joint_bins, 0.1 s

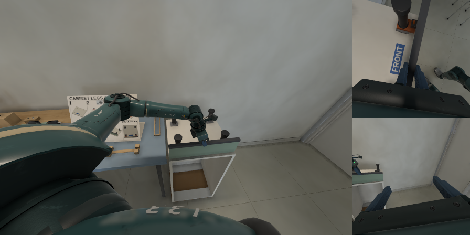R joints -32 8 81 138 110 -73 113, 245 -426 1067, 96 24 -12, 26 -89 38, 110. L joints 71 41 -89 92 -105 60 3, 522 143 833, 21 -26 -94, -77 -64 1, 18. Torso joints 394. Base. Head 33 39. Camera 101 46 1333, 65 42 -63, 54 -84 0

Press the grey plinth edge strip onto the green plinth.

128 128 128 128 128 128 128 255 126 127 127 126 127 126 127 0 128 128 128 128 128 128
